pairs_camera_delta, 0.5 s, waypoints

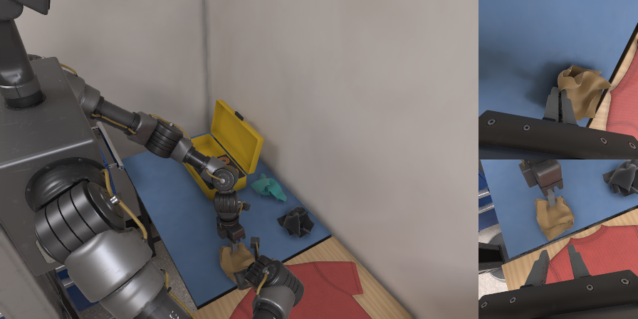R 33 343 1037, -13 30 94, 94 -26 21, 34. L -21 312 1234, 10 84 53, 55 40 -73, 3. Base. Camera 1072, 3 -76 -65

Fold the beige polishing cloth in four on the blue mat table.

R: position x=-1 y=+0 z=+0 rotation rx=+0.0 ry=+0.0 rz=+0.0 | L: position x=+2 y=-25 z=-22 rotation rx=+1.5 ry=+0.4 rz=-0.4 grip=+3 | base forward=+0 left=+0 turn_left=+0.0
